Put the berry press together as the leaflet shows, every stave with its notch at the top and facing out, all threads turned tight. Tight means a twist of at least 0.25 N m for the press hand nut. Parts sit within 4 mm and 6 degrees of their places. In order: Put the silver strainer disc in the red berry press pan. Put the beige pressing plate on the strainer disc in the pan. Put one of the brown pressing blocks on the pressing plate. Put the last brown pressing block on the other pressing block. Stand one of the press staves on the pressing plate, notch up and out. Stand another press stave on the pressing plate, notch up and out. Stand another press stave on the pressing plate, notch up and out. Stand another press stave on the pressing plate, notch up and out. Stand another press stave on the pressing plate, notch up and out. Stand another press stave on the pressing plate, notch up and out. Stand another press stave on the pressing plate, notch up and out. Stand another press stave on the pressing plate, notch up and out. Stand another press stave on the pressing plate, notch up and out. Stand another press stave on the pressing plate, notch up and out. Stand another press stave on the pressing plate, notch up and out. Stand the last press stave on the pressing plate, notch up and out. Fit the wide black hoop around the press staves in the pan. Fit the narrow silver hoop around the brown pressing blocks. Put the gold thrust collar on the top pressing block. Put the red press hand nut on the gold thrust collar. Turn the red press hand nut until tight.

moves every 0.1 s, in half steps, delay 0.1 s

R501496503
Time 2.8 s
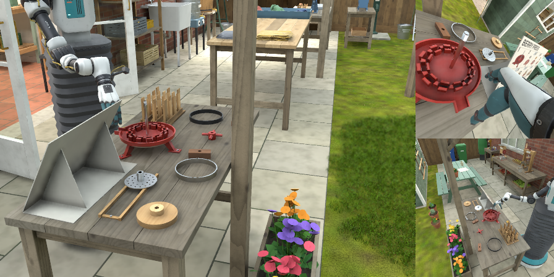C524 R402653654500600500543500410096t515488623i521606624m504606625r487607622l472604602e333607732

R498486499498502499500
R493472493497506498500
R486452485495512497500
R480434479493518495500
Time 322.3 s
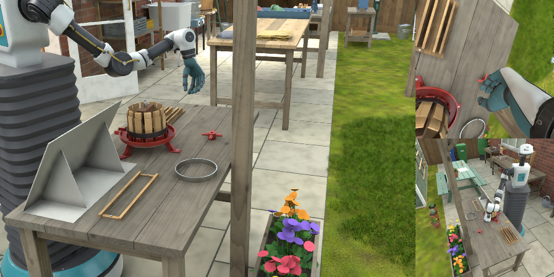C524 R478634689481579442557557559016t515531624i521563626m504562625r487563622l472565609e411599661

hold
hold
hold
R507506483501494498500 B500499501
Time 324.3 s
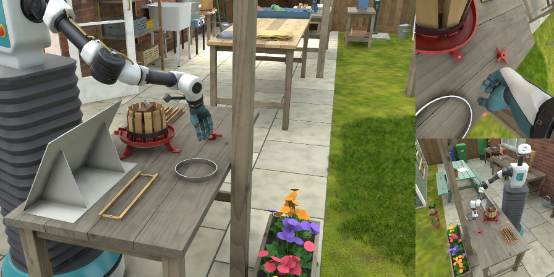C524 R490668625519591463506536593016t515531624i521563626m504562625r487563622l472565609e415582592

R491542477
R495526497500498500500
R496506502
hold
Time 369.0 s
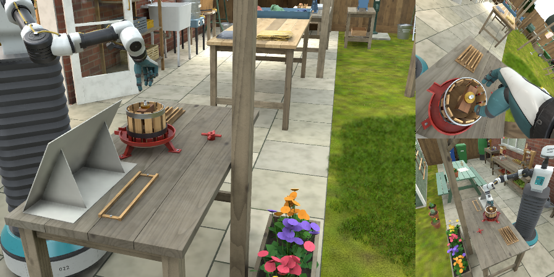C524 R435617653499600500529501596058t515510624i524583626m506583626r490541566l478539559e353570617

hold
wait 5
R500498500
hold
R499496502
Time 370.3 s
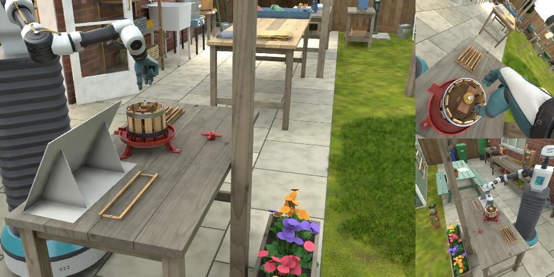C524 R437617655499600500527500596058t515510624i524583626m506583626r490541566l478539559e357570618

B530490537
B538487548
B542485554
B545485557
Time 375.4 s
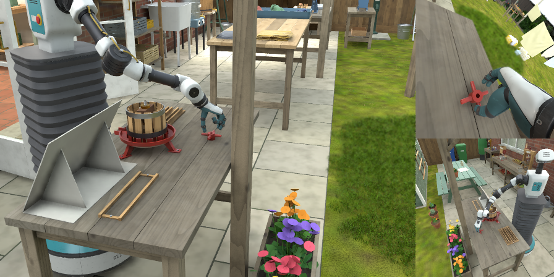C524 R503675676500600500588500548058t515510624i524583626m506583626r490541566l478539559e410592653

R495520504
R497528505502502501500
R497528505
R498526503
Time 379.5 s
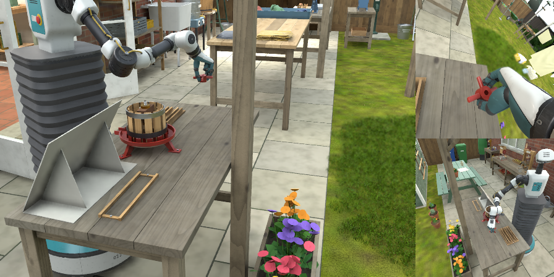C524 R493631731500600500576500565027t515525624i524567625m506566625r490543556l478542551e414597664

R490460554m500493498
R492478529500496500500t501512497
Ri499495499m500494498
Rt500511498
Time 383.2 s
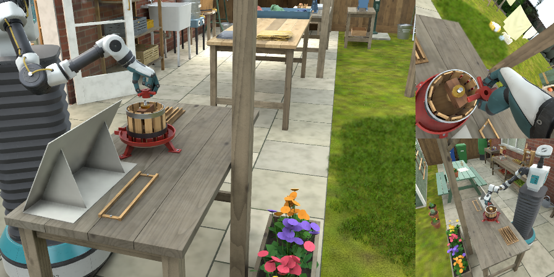C524 R438623642500600500597500524027t515524624i523566625m506566625r490543556l478542551e341603623

R492510497502502501500t500512498i500495499m500494498
R491508499
Rt500511498i500496499
Rt500510498m500495498
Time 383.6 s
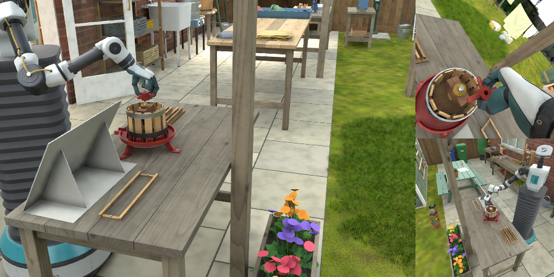C524 R438626642500600500597500523027t515524624i524566625m506566625r490543556l478542551e340603622

R499494502t500509498i500497499m500496498
Rt500508498i500498499
Rt500507499m500496499r499500501
hold
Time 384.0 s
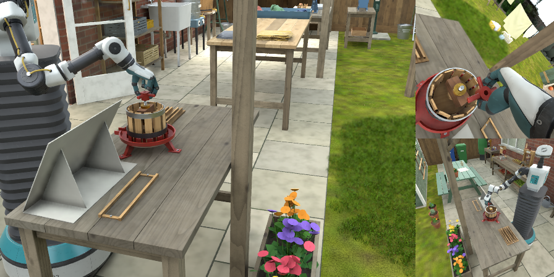C524 R438626642500600500597500523027t515524624i524567625m506566625r490543556l478542551e340603622

Rt501510498i499496500m500495499
Rr500501500
Rm500495498
R495496514t501507498i500497499
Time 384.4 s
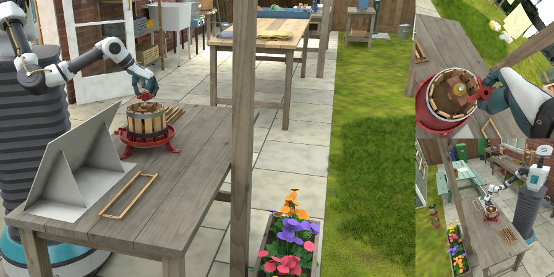C524 R438626642500600500597500523027t515524624i523567626m507566626r490543556l478542551e340603622

R491496535501500503500t501506498i500498499m500496498
R487500554501500506500t500505499m500497499r500499501l501499501
R488506564500500507500t500507499r500499502l501499502
R490514554t500511498i499496499m499495498r500499501l501499501
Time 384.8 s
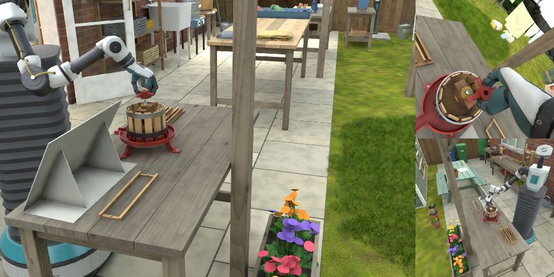C524 R435627651496600501597503523028t515524624i524567625m507566625r490542557l478541552e341608632

R495520528t501513497m499494498r500500499
R497522505i499495499m499493498r500501498l500501499
R497518498
R497514501t501511498l500501499
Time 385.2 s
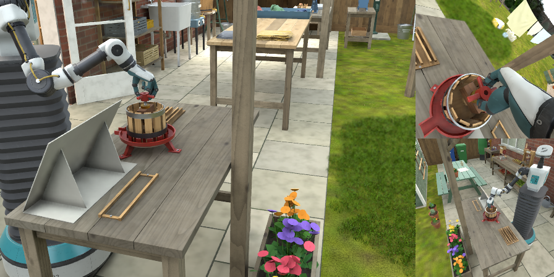C524 R435632654496600501597504523027t515525624i523567625m506566625r490543556l478542551e340611637

R498510503t500510498m500494498
R498506503
Rt500510498i500496499
Rt500508498m500495498
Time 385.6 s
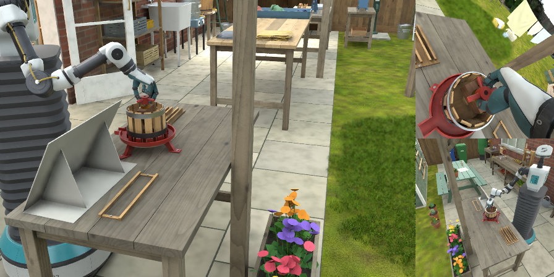C524 R435634654496600501597504523027t515524624i523567625m506566626r490543556l478542551e339611638

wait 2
R498498503t500504499i500498499m500497499
Rt500500501i499500500m500500501
Rt500498500i500503500m500502500
Rt500496500i500505500m500505500
Rt500490499i500511500m500513499r500499502l500499501
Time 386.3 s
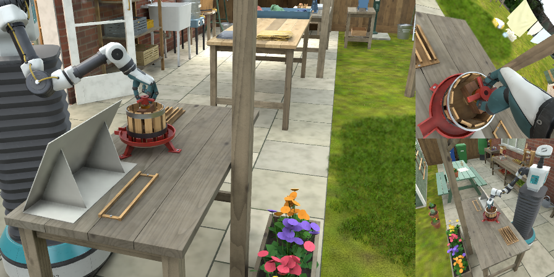C524 R435634654496600501597504523030t515523625i523568625m506568626r490543556l478542551e339611638

Rt500492500i500510500r500500504l500500503
Rt500495500i500506500m500507500r500499505l500499503
Rr500499503l501498506
R497484501t501501500r500497504
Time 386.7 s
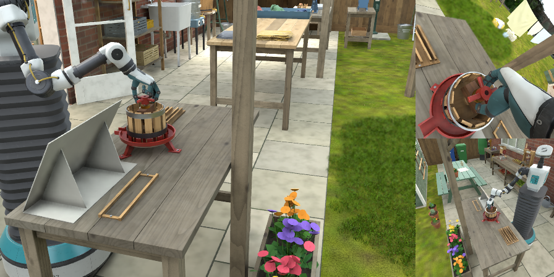C524 R435634654496600501597504523049t514514624i523578625m506579625r490542560l478541554e339611638

R497464501r500498503l500500503
R499448502500500500500r500498503l500500502
R498444503r500500502
R498456503r500500502
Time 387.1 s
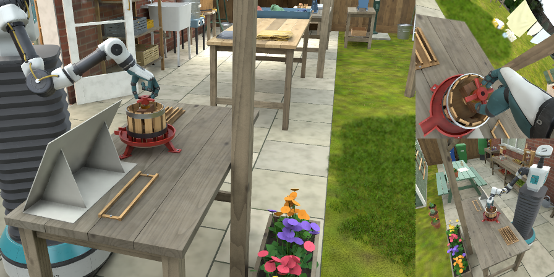C524 R435627654496600501597504523048t515515624i523578625m506579626r490539564l478540558e342609636

R499476502
Rl501500501
hold
hold
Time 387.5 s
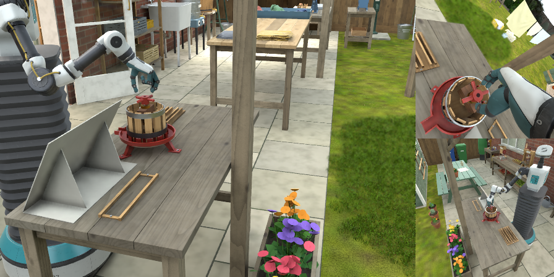C524 R435623654496600501597504523048t515515624i523578625m506579626r490540566l479539560e343609635

Rt504502501i501504500m500501500
Rt529517498i502520499m500511502r500499504l500499501
Rt549539486i502541491m500535500r498509534l499500516
Rt549559468i502554478m499557489r494550554l493520539
Rt522568456i501542476m498560477r492595534l482562538
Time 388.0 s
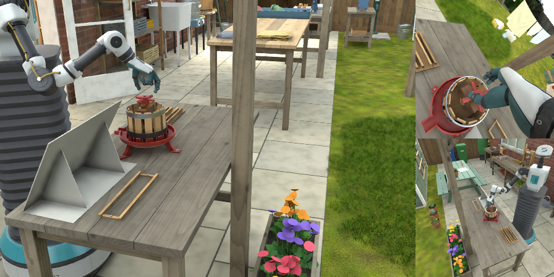C524 R435623654495600501597504523051t563548614i526617618m506612626r489547599l479539577e343609635

Rt492556461i501524481m498541477r493597499l480578514
Rt484532477i501509490r498561478l486564489
Rt491510493i499500500m500504496l495525487
Rt498494504i493478518m499478515r501496503l500507494
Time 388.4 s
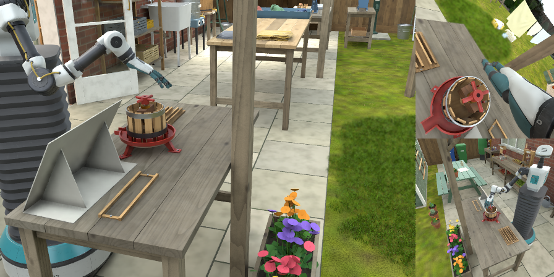C524 R435623654495600501597504523029t559602575i527641599m504652604r482643600l459618590e343609635

Rt495479512i490443529m499427519r503451521l502482511
Rt483465513i493418522m501399486r506409502l511441508
Rt471456503i497428507m503417456r507409464l517423481
Rt471463495i500458497m503461453r505445451l515441459
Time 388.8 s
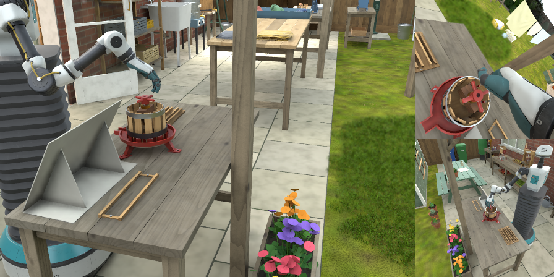C524 R435623654495600501597504523000t543571588i517564628m505552600r488556605l468562600e343609635

Rt480476493i500485497l509476464
Rt489487497i500496499m500499492l504497485
Rt496496498r500499494l501500495
R500500493t498498500i500498500r500500495l500501496
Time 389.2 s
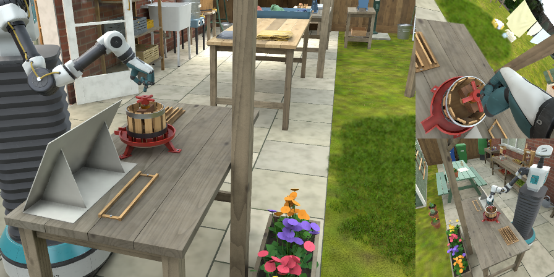C524 R435623654495600501597504523000t523546582i517549625m506544575r490540570l478538563e343609635

R503506475499500497500t498498498i500499500
R504516459499500494500
R504528452498500492500t499499499
R502534462
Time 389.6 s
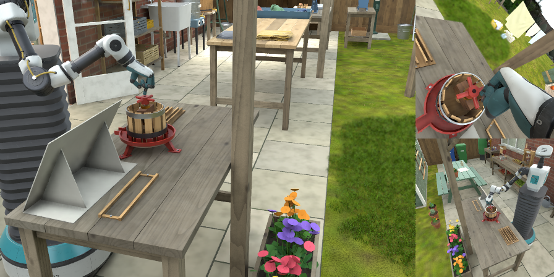C524 R436627647499600500597501523000t521544580i517548625m506543574r490540567l477539560e339606627

R500538483
R490528500
R474514506
R459500513
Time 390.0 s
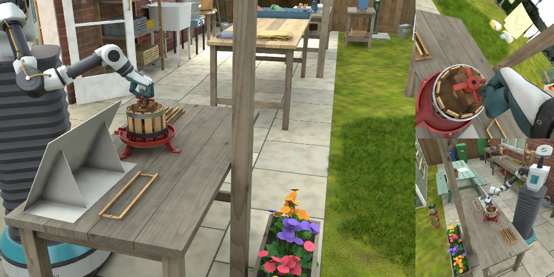C524 R434633644500600500597500523000t521544580i517548625m506543574r490540567l477539560e335606625

R450496527
R458498547
R480498569
R510498574
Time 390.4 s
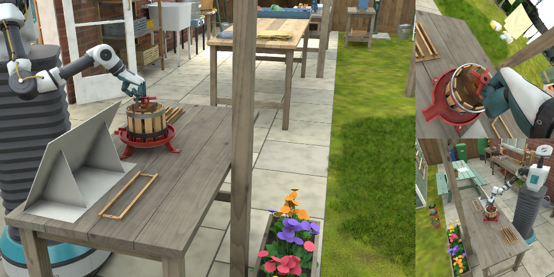C524 R426633652500600500597500523000t521544580i517548625m506543574r490540567l477539560e330611630

R544498564
R567498534
R575498496
R560498459
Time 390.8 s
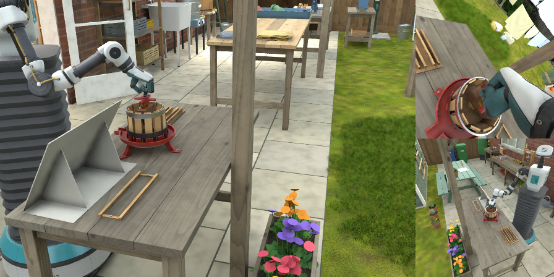C524 R438633660499600500597501523000t521544580i518545624m506543574r490540567l478539560e341613645

R531498434i499503501
R494498428
R458496437i500502501
R433494466
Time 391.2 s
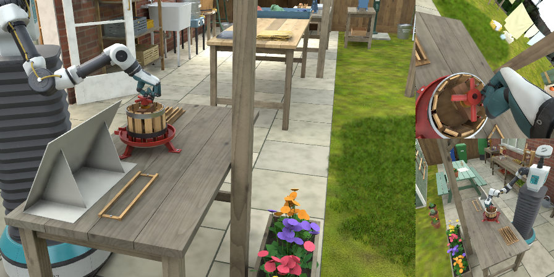C524 R439634646499600500597501523000t521544580i517550625m506543574r490540567l478539560e340608631

R423496503i500499500
R434498540
R459498567i500498499
R497498575i500497499
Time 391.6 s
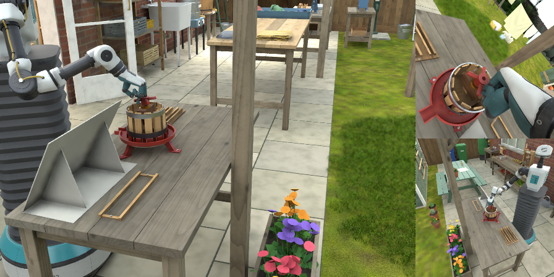C524 R426634651500600500597500523000t521544580i517549625m506543574r490540567l478539560e329610628

R535498570i500498499
R562498545i500498499
R574498509i500499500
R564500471
